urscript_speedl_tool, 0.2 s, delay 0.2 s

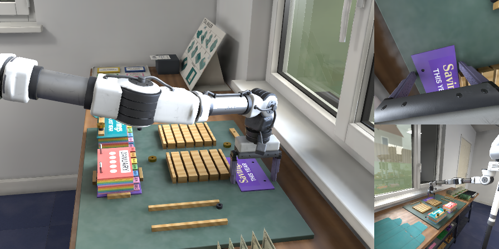R 196 600 1006, -1 100 1, -99 -1 -16, 106. Base. Camera 627, 1 40 92, 100 -2 0

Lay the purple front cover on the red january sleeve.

speedl(in_tool([-0.002, 0.000, 0.000, 0.00, 0.00, 0.00]), a=5)
rq_move(61)
set_base([0.000, 0.000, 0.00])
